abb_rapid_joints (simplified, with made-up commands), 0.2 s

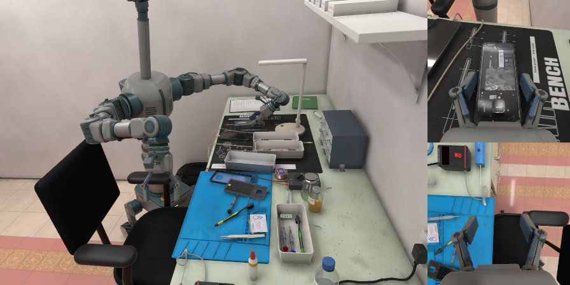R joints 116 40 -91 56 -109 91 64, 715 -435 178, 27 -32 -91, -76 -65 0, 79. L joints 95 75 -96 81 -50 112 -130, 367 438 16, -61 -52 -59, -65 76 -1, 81. Torso joints 177. Base. Camera 1381 -826 746, -64 61 -46, 72 69 -9
T_ROB_R: MoveAbsJ [116.5,39.5,-90.6,56.1,-108.8,91.5,64.0], v10, fine, tool0;
T_ROB_R: g_MoveTo 79.5;
T_ROB_L: MoveAbsJ [95.0,74.7,-95.9,81.1,-50.4,112.5,-130.4], v10, fine, tool0;
T_ROB_L: g_MoveTo 81.5;
Set_torso [176.7];
Set_base [0.0,0.0,0.0];

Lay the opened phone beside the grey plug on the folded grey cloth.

T_ROB_L: MoveAbsJ [95.0,74.7,-95.9,81.0,-50.4,112.5,-130.4], v10, fine, tool0;
T_ROB_L: g_MoveTo 91.7;
Set_base [0.0,-0.1,0.0];
